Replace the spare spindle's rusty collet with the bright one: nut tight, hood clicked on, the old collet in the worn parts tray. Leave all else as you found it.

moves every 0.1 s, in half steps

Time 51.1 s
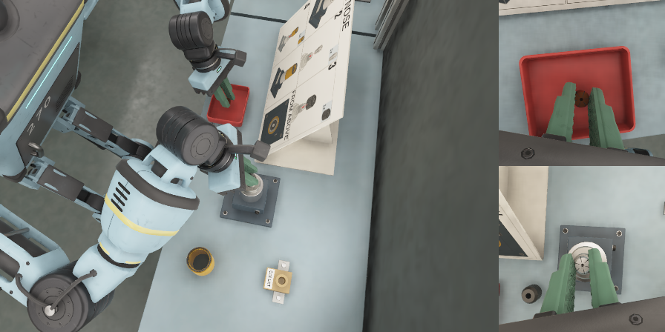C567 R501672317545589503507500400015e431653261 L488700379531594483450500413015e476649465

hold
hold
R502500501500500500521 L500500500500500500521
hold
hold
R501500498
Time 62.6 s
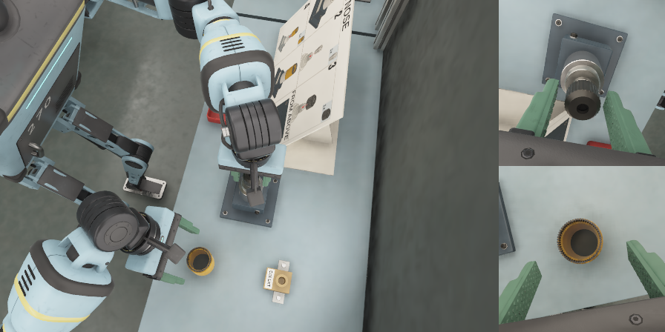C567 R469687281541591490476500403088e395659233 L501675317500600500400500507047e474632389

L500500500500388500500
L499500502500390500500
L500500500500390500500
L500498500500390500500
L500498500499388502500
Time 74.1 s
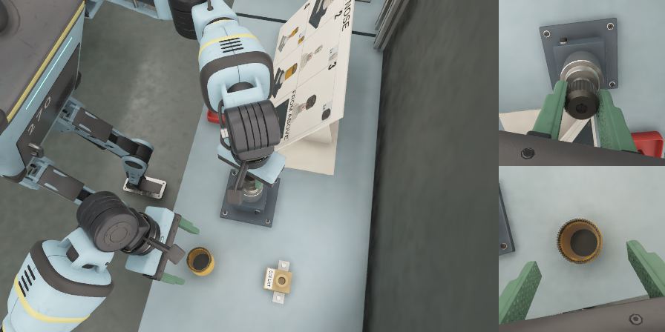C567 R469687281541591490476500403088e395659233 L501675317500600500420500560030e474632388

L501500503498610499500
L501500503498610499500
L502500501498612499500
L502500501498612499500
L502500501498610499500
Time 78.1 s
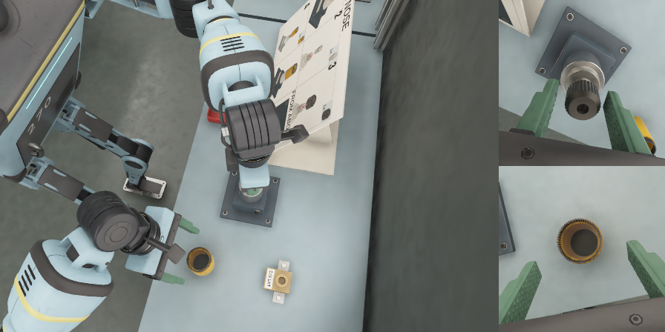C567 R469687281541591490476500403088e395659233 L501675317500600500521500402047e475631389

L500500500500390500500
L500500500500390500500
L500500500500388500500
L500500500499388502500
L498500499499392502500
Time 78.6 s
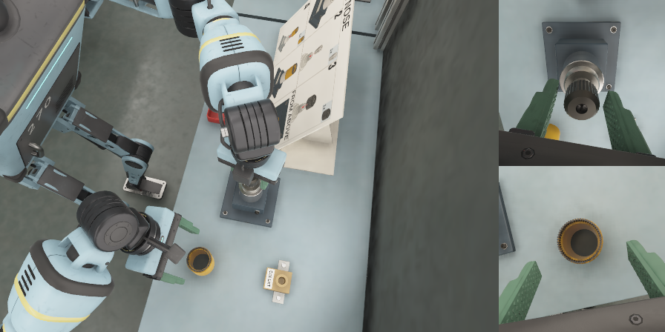C567 R469687281541591490476500403088e395659233 L501675317500600500595500468047e475631389

L500500500500426500500
L500500500500470500500
hold
L500500500500500500460
L500500500500500500460
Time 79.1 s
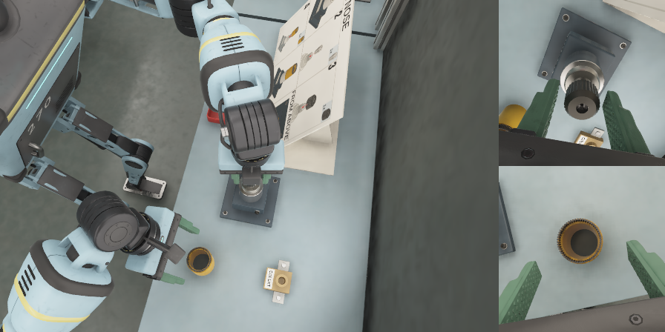C567 R469687281541591490476500403088e395659233 L501675317500600500600500501039e475631389

L500500500500500500461
hold
L500500500500504500500
L500500500500538500500
L500500500500580500500
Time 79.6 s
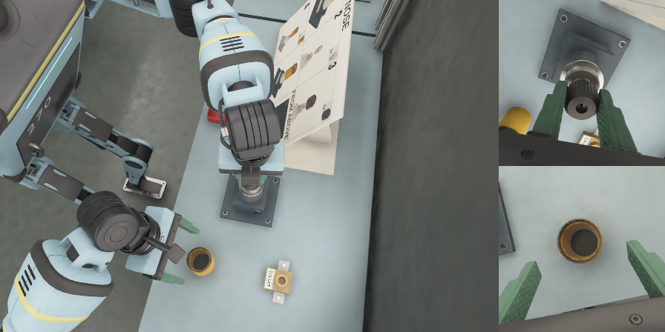C567 R469687281541591490476500403088e395659233 L501675317500600500599500490030e475631389

L500500500500604500500
L500500500500610500500
L500500500501612498500
L500500500501612498500
L500500500501612498500
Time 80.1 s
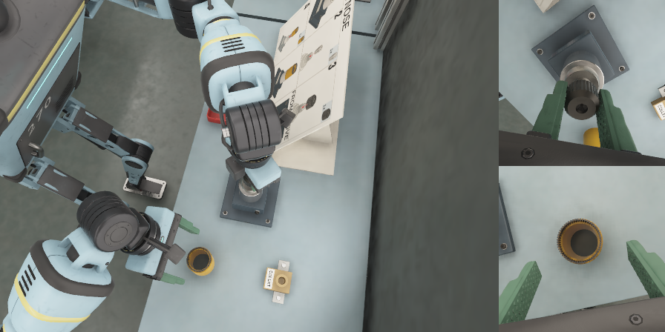C567 R469687281541591490476500403088e395659233 L501675317499600500545500411030e474631389

L500500500499612497500
L500500500499610497500
L500500500499610497500
L500500500499612497500
L500500500498612499500
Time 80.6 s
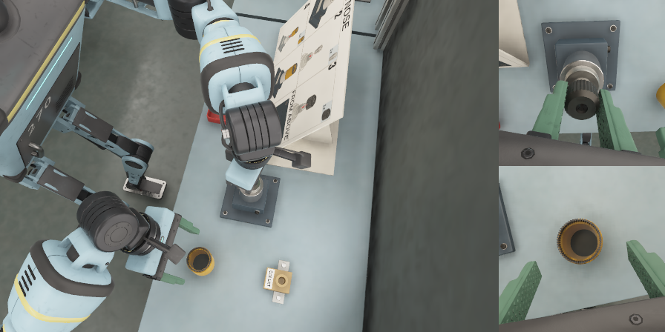C567 R469687281541591490476500403088e395659233 L501676317500600501447500415030e474631388

L499500502498612499500
L499500502498610499500
L499500502498610499500
L499500502498612499500
L499500502498612499500
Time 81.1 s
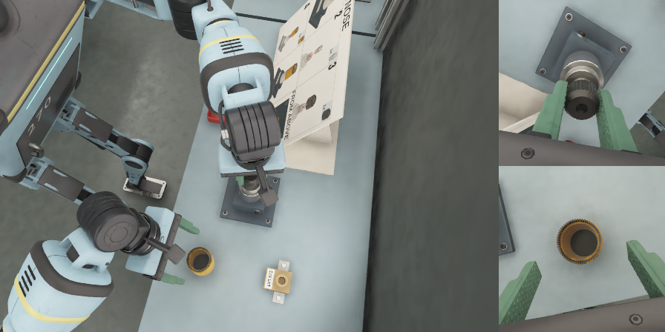C567 R469687281541591490476500403088e395659233 L501676317500600501400500502030e474632388

L499500502498610499500
L499500502498610499500
L501500503498612499500
L502500501498612499500
L502500501497612501500
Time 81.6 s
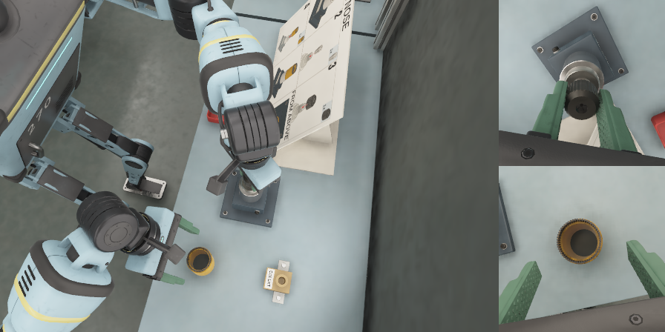C567 R469687281541591490476500403088e395659233 L501676317500600501450500587030e474632388

L502500501497610501500
L502500501498610499500
L502500501498612499500
L502500501500612500500
L502500501500610500500
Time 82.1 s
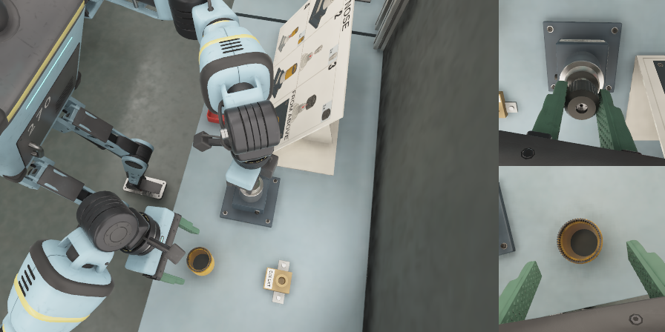C567 R469687281541591490476500403088e395659233 L501676317500600500549500587030e475632388

L500500500500608500500
L500500500500574500500
L500500500500532500500
hold
hold
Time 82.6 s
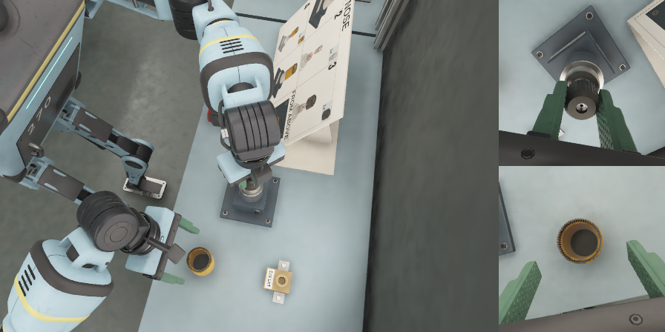C567 R469687281541591490476500403088e395659233 L501676317500600500587500550030e475632388

L500500500500498500517
hold
hold
hold
L500500500500498500500
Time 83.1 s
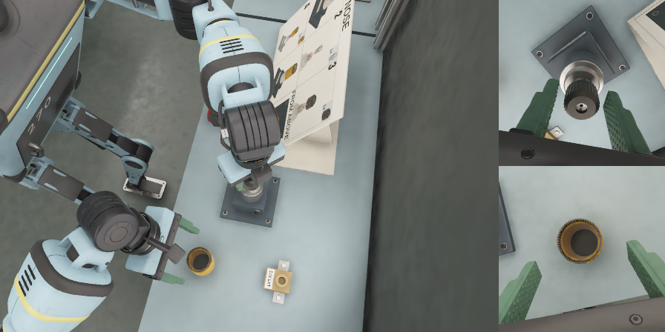C567 R469687281541591490476500403088e395659233 L501676317500600500586500550047e475632388

L500500500500466500500
L500500500499424502500
L500500500499400502500
L500500500500394500500
L500500500500394500500
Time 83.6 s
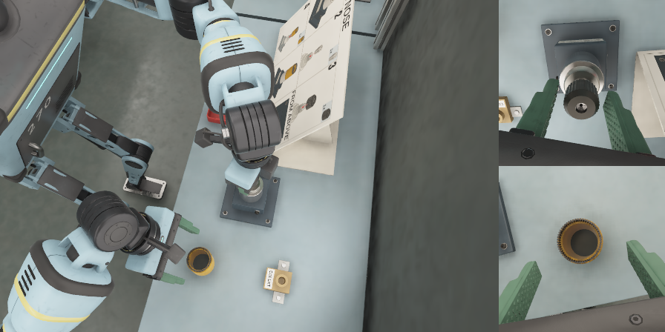C567 R469687281541591490476500403088e395659233 L501676317500600500537500593047e475632389

L500500500500394500500
L500500500500394500500
L500500500500394500500
L500500500500394500500
L500500500500394500500
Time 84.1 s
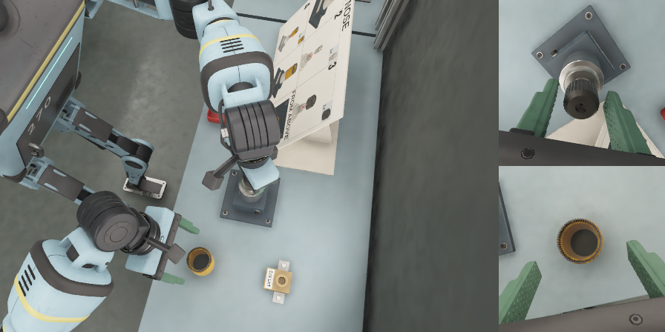C567 R469687281541591490476500403088e395659233 L501676317500600500443500582047e475632389

L500500500500394500500
L500500500499394502500
L500500500499394502500
L500500500500394500500
L500500500500394500500
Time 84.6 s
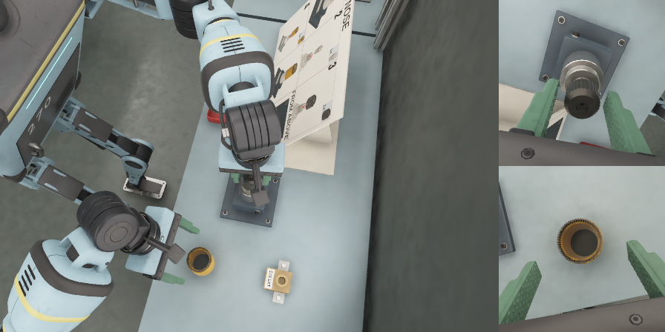C567 R469687281541591490476500403088e395659233 L501676317500600500400500499047e475632389

L500500500500396500500
L500500500500396500500
L500500500500394500500
L500498500500394500500
L500500500500394500500
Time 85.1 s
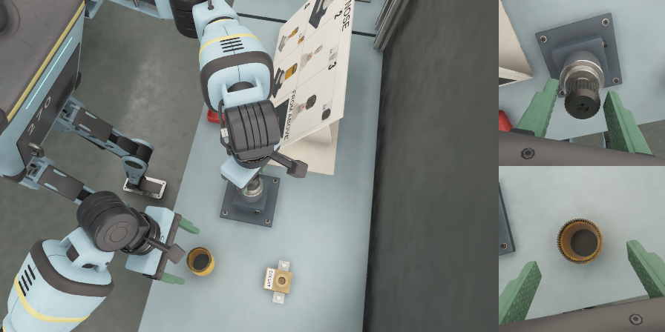C567 R469687281541591490476500403088e395659233 L501676317500600500445500416047e475632389

L500500500499394502500
L500500500499394502500
L500500500500394500500
L500500500502396501500
L500500500500430500500
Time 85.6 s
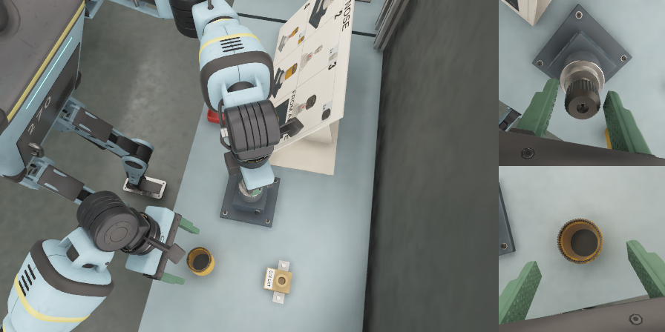C567 R469687281541591490476500403088e395659233 L501676317500600500539500408047e475631389

L500500500500472500500
L500500500500494500500
L500500500500500500460
L500500500500500500460
L500500500500500500460
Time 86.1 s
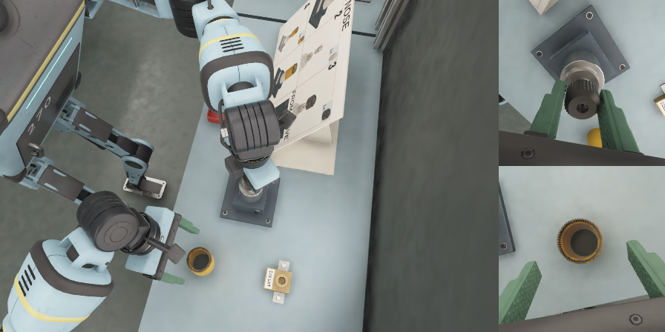C567 R469687281541591490476500403088e395659233 L501676317500600500550500414031e475631389

hold
L500500500500504500500
L500500500500536500500
L500500500500580500500
L500500500500604500500
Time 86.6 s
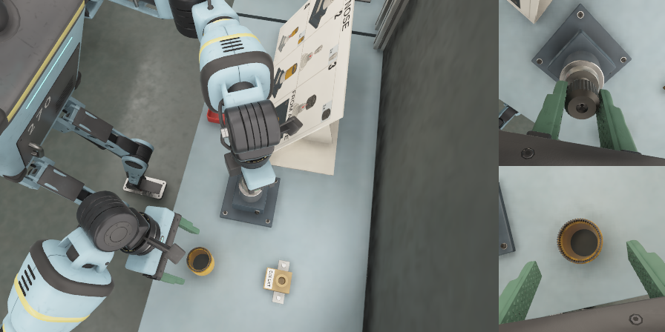C567 R469687281541591490476500403088e395659233 L501676317500600500524500403030e475631389

L500500500500608500500
L500500500500608500500
L500500500501608498500
L500500500501610498500
L500500500501610498500
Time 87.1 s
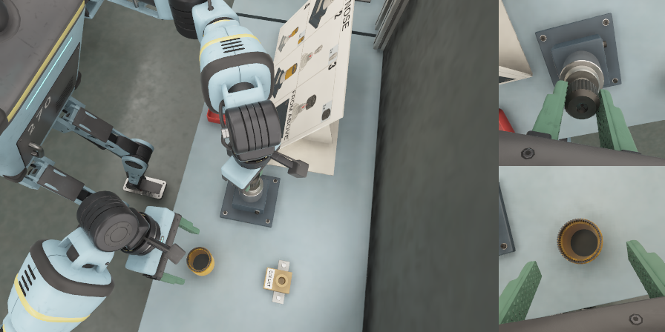C567 R469687281541591490476500403088e395659233 L501676317500600500431500428030e475632389

L500500500499610497500
L500500500499608497500
L500500500498608499500
L500500500498610499500
L500500500498610499500
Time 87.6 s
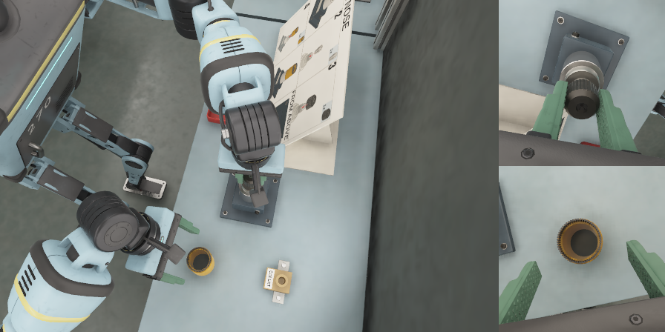C567 R469687281541591490476500403088e395659233 L501676317500600500402500520030e474632388

L500500500498610499500
L500500500498610499500
L500500500498608499500
L500500500498608499500
L500500500498608499500
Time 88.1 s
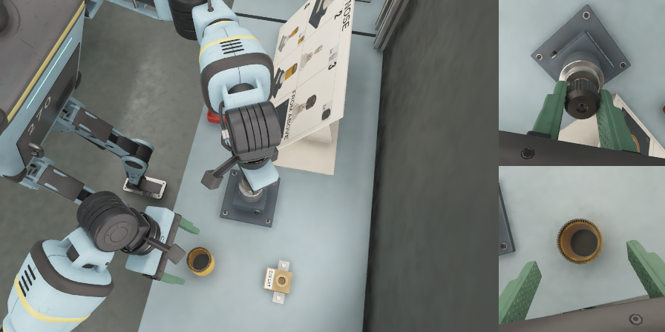C567 R469687281541591490476500403088e395659233 L501676317500600501465499594030e474632388

L500500500498600499500
L500500500498588499500
L500500500498572499500
L500500500498560499500
L500500500497538501500
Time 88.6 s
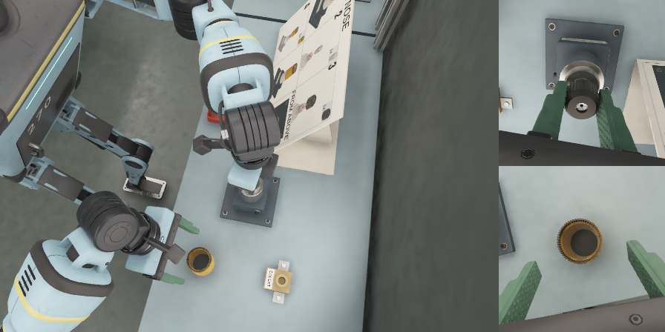C567 R469687281541591490476500403088e395659233 L501676317500600501537499593030e475632388

hold
L500500500500508500500
hold
hold
R510518497500502500484
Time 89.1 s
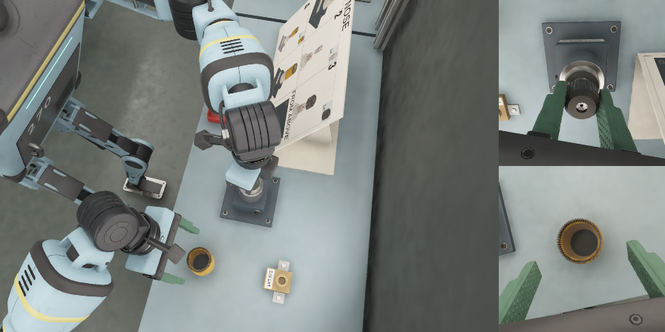C567 R469687281541591490476500403088e395659233 L501676317500600500543500590030e474632388

R519538494
R526556493
R530562494
R527558495502500501500
R521546495
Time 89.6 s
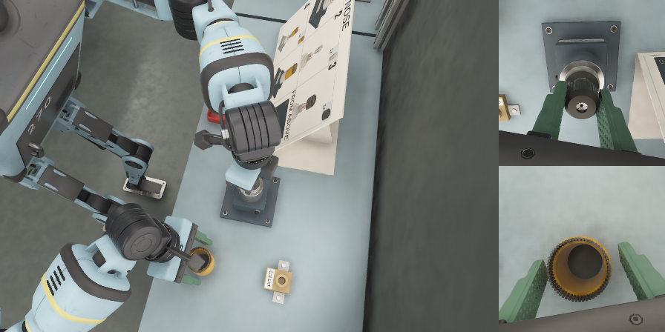C567 R475701280540591490476500403072e396665235 L501676317500600500544500590030e475632388

R512526496
hold
hold
hold
R498500499500500500460 L500500500500502500522
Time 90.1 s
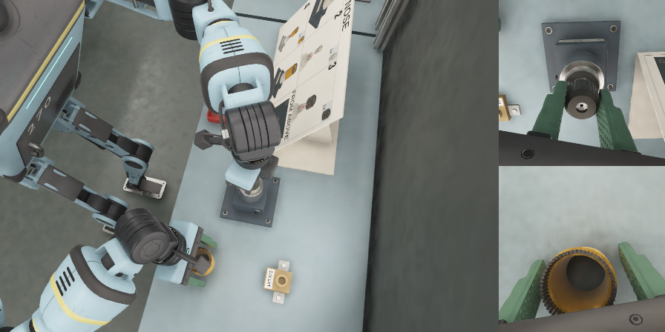C567 R477704279540591490476500403072e396666235 L501676317500600500544500590030e474632388

R500500500500500500460
R500500500500500500460
R500498500500500500460
R500498500500500500490
R500500500500500500490
R500500500500500500490
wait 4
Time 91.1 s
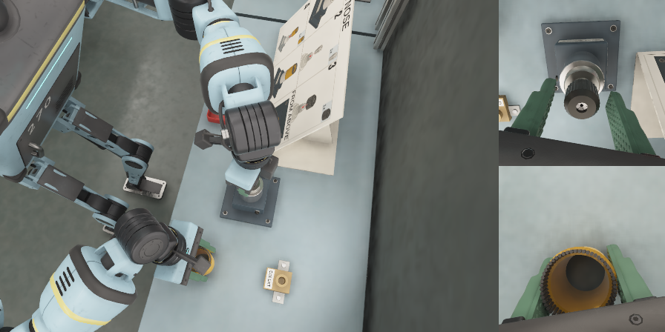C567 R477704279540591490476501403051e396666235 L501676317500600500545500590052e475632388

R500474500500496500500 L499472502
R501444503500494500500 L499446502498498499500
R504420508500492500500 L499446504494490498500
R509410516500490500500 L498462510492480497500
R516408525500488500500e539456510 L496468533491470495500
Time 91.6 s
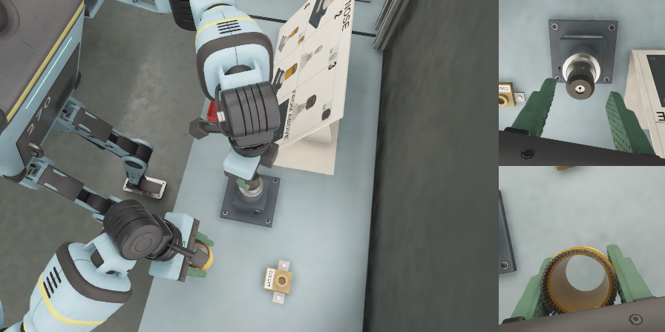C567 R478689281541591493481501402051e400660235 L501666318501600497538502593052e475627391

R524412534500488500500 L490466556488466493518
R530418545500488500500 L485466575486464493500
R538426554500490500500 L484468584488464493500
R544438561500490500500 L485470588488466493500
R547450568500490500500 L483472587488466493500
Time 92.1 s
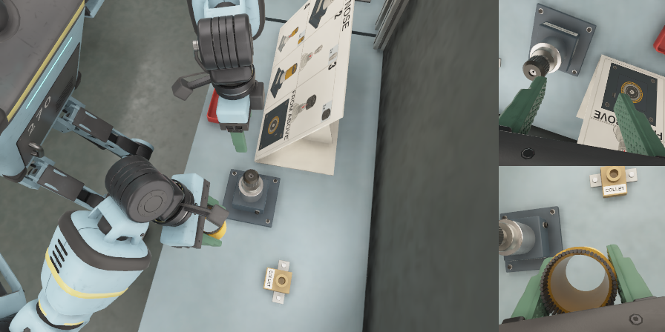C567 R487668293541591497492501400051e415650244 L498657337511599487507512599070e483625417

R552462574500490500500 L482474589488464493500
R555474578498490499500 L482476589489464494500
R555490578499488497500 L484476590489464494500
R550504572501488498500 L484476590488464493500
R535514549501490498500 L484476584488466493500
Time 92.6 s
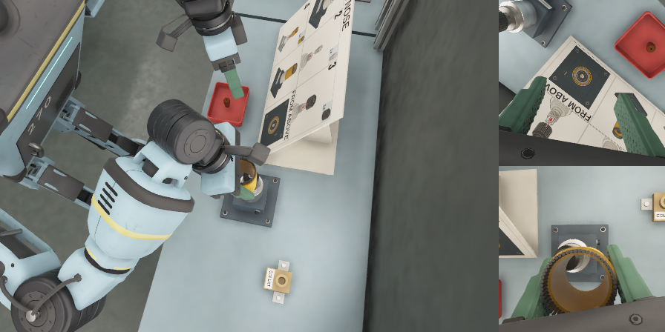C567 R501663313541591501502500400051e431645260 L493651361524595482475524594070e481624444

R521518529501492498500 L488476572489466494500
R509514512500494500500 L492482550491472495500
L495490526492478497500
L498496510496488499500
hold
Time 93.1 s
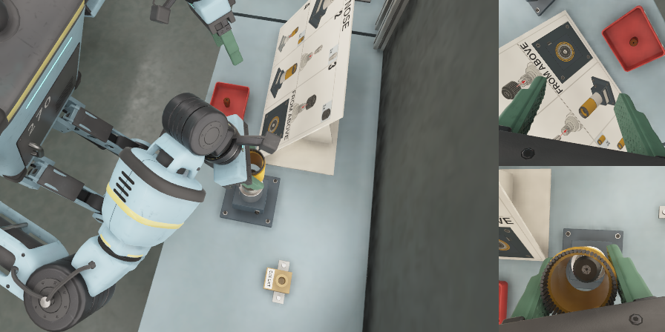C567 R503666317542591503506500400051e433646263 L491647373532593480456533584070e478624455

hold
hold
R501526498
R503550499
R501558498
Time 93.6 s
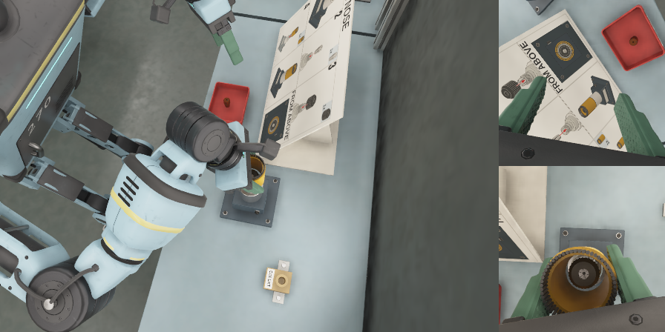C567 R504673317542591503506500400051e432649262 L491647373532593481456533584070e478624455

R500548500
R500540500
R500532500
R500530500
R503530499
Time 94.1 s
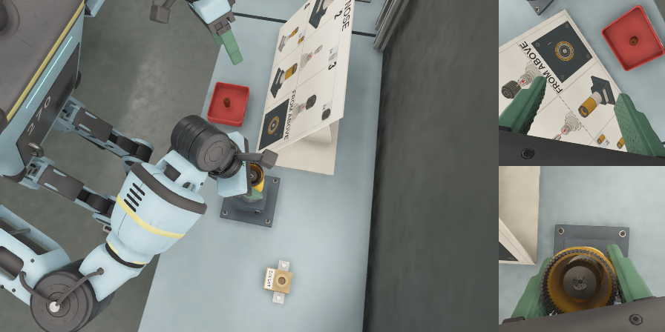C567 R503681317542591502506500400051e431655261 L491646373532593480456533584070e478623455

R501524498
hold
R501526498
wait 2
R501510498
R501498498 L503500499
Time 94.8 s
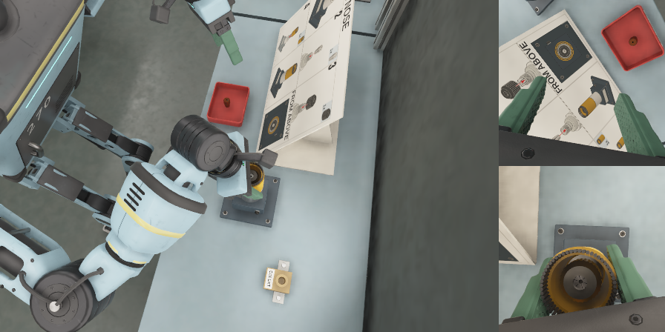C567 R503681317542591502506500400051e431655261 L491647373532593481456533584070e478624455

R501494498
hold
hold
hold
R500500500500500500500
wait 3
R500500500500500500529
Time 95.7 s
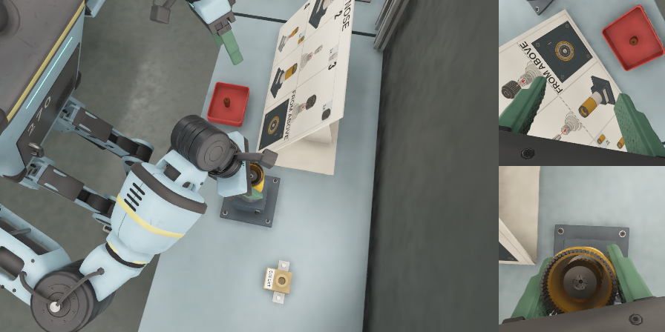C567 R503681317542591502506500400051e431655261 L491647373532593481456533584070e478624455

hold
hold
hold
R500498500
R492480499502500501500
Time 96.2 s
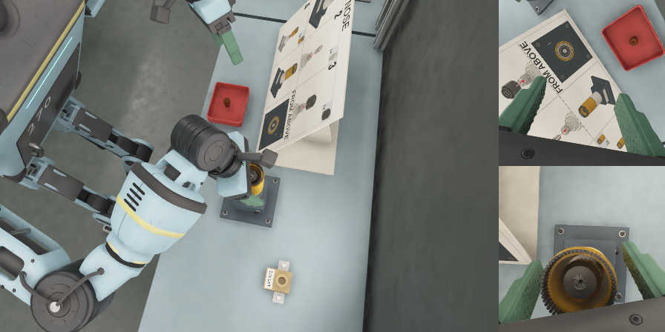C567 R503680317542591502506500400080e431654261 L491647373532593481456533584070e478624455

R480454497
R469432497
R463422497500502500500
R461428490499506502500
R464440476499512502500e487446478
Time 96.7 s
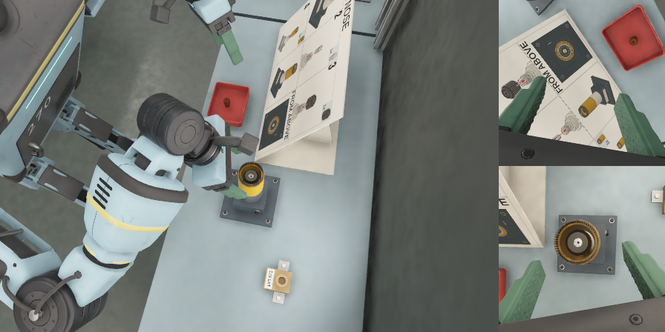C567 R495663315541591502503500400080e430646259 L491647373532593480456533584070e478624455

R465450455501514503500e468432459
R461454437501514503500e457444450
R460462423500514504500e449462447
R462468418500514504500e441462446
R463470416501514503500e441474451
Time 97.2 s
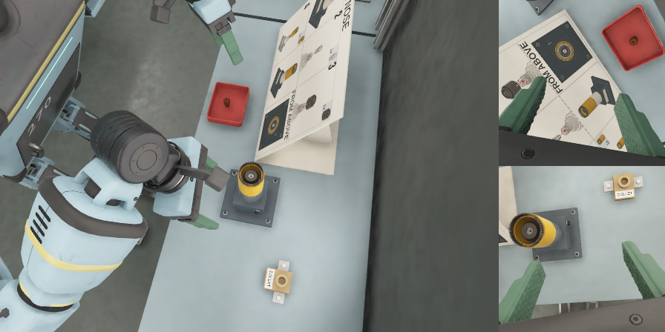C567 R485651297539592496490501401080e418633246 L491646373532593480456533584070e478624455

R465470417499514502500e447482459
R470476431499514504500e455482466
R477478451501514503500e463474480
R486488474e475482487
hold
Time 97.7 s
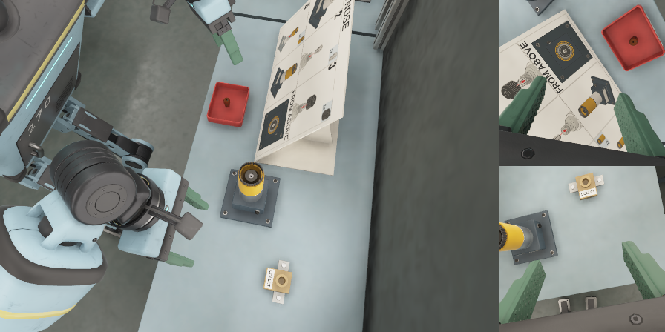C567 R478646283537592493480501402080e407628238 L491646373532593480457533584070e478624455

hold
hold
R500500500
hold
hold
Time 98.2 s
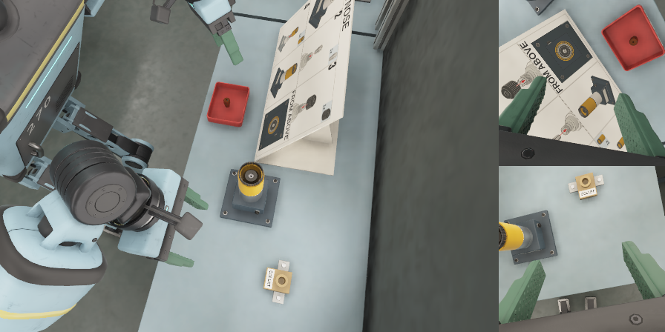C567 R478646283537593493480501402080e407628238 L491647373532593481456533584070e478623455

hold
hold
hold
hold
hold
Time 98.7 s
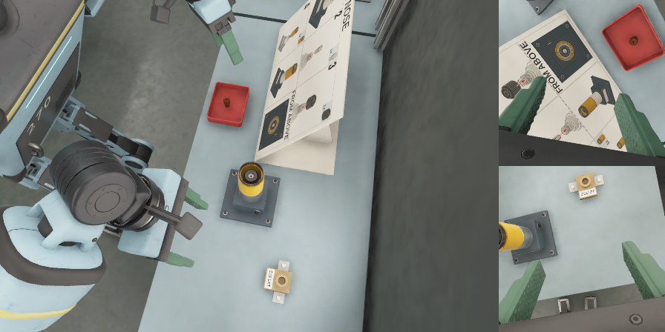C567 R478646283537593493480501402080e407628238 L491647373532593481456533584070e478623455

done
